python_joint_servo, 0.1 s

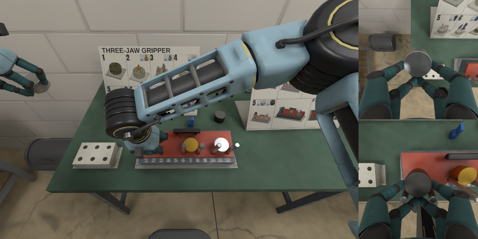R joints 118 -3 -107 104 -82 71 13, 365 93 148, 27 -1 -96, 1 -100 1, 42, tips 19 -30 131, 19 29 130, -19 5 129, -19 -4 130. L joints 111 79 -85 102 -87 99 -67, 469 412 290, 28 0 -96, 0 -100 0, 42, tips 19 28 130, 19 -30 131, -19 -6 130, -19 3 130. Torso joints 738. Base. Head 0 50. Camera 132 3 554, 64 0 -77, 0 -100 0
right.servo_j([2.054, -0.050, -1.862, 1.816, -1.435, 1.238, 0.235])
right.gripper.move(0.042)
right.move_thumb(0.019, -0.030, 0.131)
right.move_index(0.019, 0.029, 0.130)
right.move_middle(-0.019, 0.005, 0.129)
right.move_ring(-0.019, -0.004, 0.130)
left.servo_j([1.932, 1.387, -1.483, 1.784, -1.524, 1.730, -1.167])
left.gripper.move(0.042)
left.move_thumb(0.019, 0.028, 0.130)
left.move_index(0.019, -0.030, 0.131)
left.move_middle(-0.019, -0.006, 0.130)
left.move_ring(-0.019, 0.003, 0.130)
torso.move(0.738)
base.move(0.000, 0.000, 0.000)
head.move(0.000, 0.871)

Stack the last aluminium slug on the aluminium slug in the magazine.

right.servo_j([2.004, -0.073, -1.929, 1.803, -1.504, 1.181, 0.258])
right.gripper.move(0.028)
right.move_thumb(0.019, 0.005, 0.117)
right.move_index(0.021, -0.021, 0.098)
right.move_middle(-0.019, -0.036, 0.092)
right.move_ring(-0.019, 0.036, 0.092)
left.servo_j([1.933, 1.389, -1.482, 1.788, -1.524, 1.730, -1.166])
left.gripper.move(0.027)
left.move_thumb(0.019, -0.005, 0.117)
left.move_index(0.019, 0.021, 0.100)
left.move_middle(-0.019, 0.036, 0.091)
left.move_ring(-0.019, -0.039, 0.089)
